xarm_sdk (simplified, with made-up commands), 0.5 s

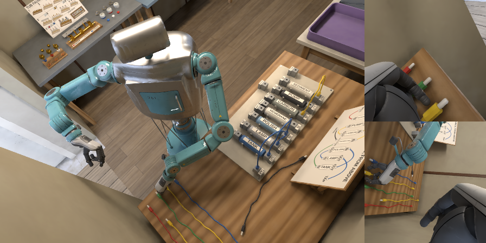R 483 -237 344, 70 0 -71, 0 100 0, 18, tips 15 24 124, 16 70 125, 6 44 74. L 513 -7 15, 0 0 -100, -77 64 0, 18, tips 15 -24 124, 15 -70 125, 6 -43 74. Base. Camera 703 328 1147, -45 -21 -87, -8 98 -20
right.set_servo_cartesian([483.1, -236.6, 343.5, -180.0, 44.7, -180.0])
right.set_gripper_position(160)
right.move_thumb(15.0, 23.9, 124.2)
right.move_index(15.6, 70.1, 125.4)
right.move_middle(6.1, 43.7, 73.8)
left.set_servo_cartesian([512.5, -7.4, 15.1, 179.8, 0.1, -129.7])
left.set_gripper_position(159)
left.move_thumb(15.0, -23.8, 124.4)
left.move_index(15.2, -70.0, 125.3)
left.move_middle(6.4, -43.5, 74.2)
base.move(0.0, 0.0, 0.0)

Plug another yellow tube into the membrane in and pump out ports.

right.set_servo_cartesian([483.1, -236.6, 343.4, -180.0, 44.7, -180.0])
right.set_gripper_position(158)
right.move_thumb(15.2, 23.4, 124.1)
right.move_index(15.4, 70.4, 125.2)
right.move_middle(5.7, 43.9, 73.6)
left.set_servo_cartesian([512.5, -7.4, 14.1, 179.9, 0.1, -129.7])
left.set_gripper_position(88)
left.move_thumb(15.0, -28.8, 124.4)
left.move_index(15.2, -64.5, 125.3)
left.move_middle(6.4, -43.7, 74.1)
